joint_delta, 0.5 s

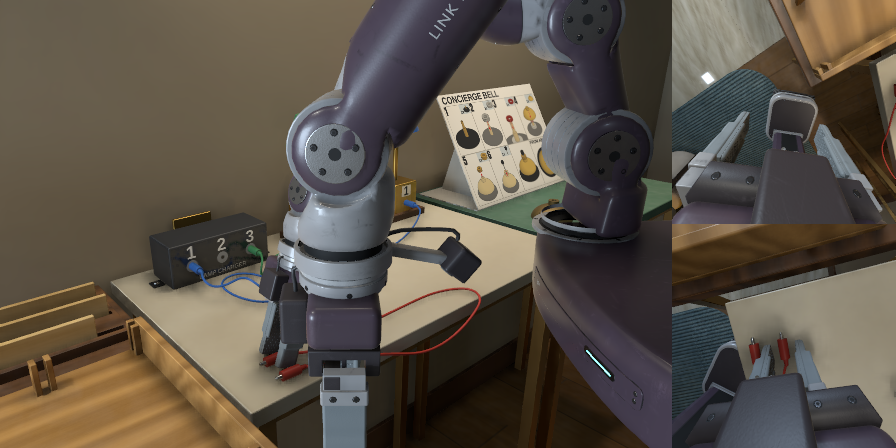R joints 0 18 50 88 53 13 -89, 481 -162 16, 26 20 -95, 61 -79 0, 31. L joints -9 10 20 115 1 34 8, 394 122 137, 0 0 -100, 0 -100 0, 94. Torso joints 661. Base. Camera 395 483 434, 1 -94 -34, -100 -1 -1

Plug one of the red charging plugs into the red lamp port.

R500499498503498501503469 L500500500499500501501500 B500500500
